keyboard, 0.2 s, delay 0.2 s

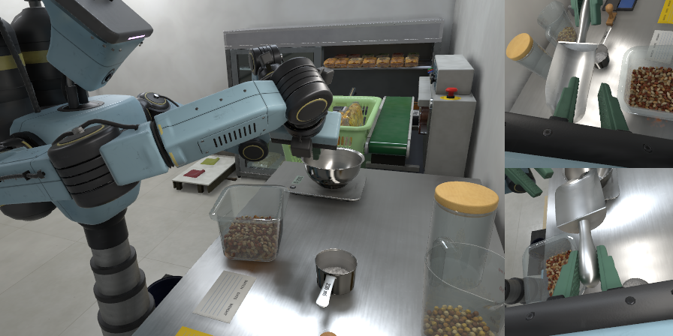R 90 247 656, 14 70 70, 96 9 -28, 22. L 76 231 800, 25 60 -76, -86 50 11, 26. Camera 498, -3 38 92, 100 7 0

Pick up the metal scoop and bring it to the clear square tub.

R> a21 r6 s9 k4 q1 x22 L> d15 f4 w22 i1 q5 j5
